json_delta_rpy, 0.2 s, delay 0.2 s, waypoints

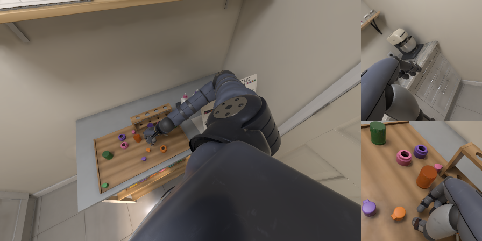R 412 -194 40, -8 27 -96, 100 6 -6, 1, tips 15 35 123, 16 60 125, 7 43 71, -10 40 63, -21 39 57. L 429 420 386, 32 11 -94, -88 -32 -34, 96, tips 15 12 123, 21 -106 124, 4 -106 125, -13 -107 122, -28 -104 102. Base. Head -54 55. Camera 92 -58 702, 34 -46 -82, -81 -59 0

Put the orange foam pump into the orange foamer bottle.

{"right": {"position": {"x": 3.0, "y": -5.9, "z": 10.5}, "rotation": {"roll": -1.2, "pitch": 1.0, "yaw": 8.4}, "grip": 0.32, "thumb": {"thumb_x": -0.7, "thumb_y": -23.7, "thumb_z": 0.5}, "index": {"index_x": -1.1, "index_y": 21.7, "index_z": 0.3}, "middle": {"middle_x": -1.0, "middle_y": 0.2, "middle_z": 3.3}, "ring": {"ring_x": -0.1, "ring_y": -0.1, "ring_z": 2.4}, "little": {"little_x": 0.3, "little_y": 0.1, "little_z": 1.5}}, "left": {"position": {"x": 0.3, "y": -0.4, "z": -0.5}, "rotation": {"roll": 0.2, "pitch": 0.2, "yaw": -0.1}}, "base": {"forward": 0.0, "left": 0.0, "turn_left": -0.1}, "head": {"pan": 0.9, "tilt": -0.1}}
